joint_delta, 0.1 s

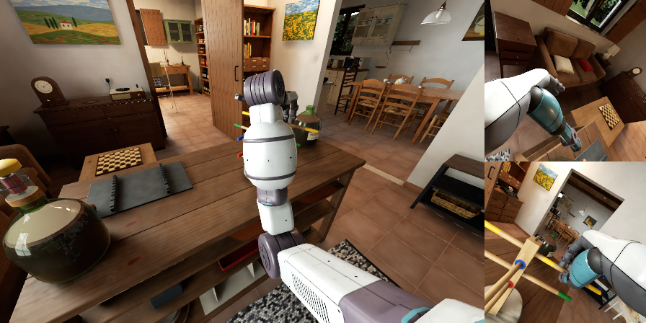R joints 77 6 7 114 -51 -103 18, 741 -473 287, 17 -41 -90, 38 -81 44, 7, tips 22 44 153, 34 72 154, 9 71 155. L joints 56 53 24 127 43 -105 112, 649 532 358, 78 -36 -51, -23 -92 31, 119, tips 21 14 152, 30 -130 154, 6 -130 154. Torso joints 334. Base. Camera 244 -39 524, 75 -37 -55, -44 -90 0

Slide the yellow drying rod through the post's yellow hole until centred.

R508499488476499505520493t501513495i499493498m499493497 L499499501500500501499500i500500500m500500500 B500500500
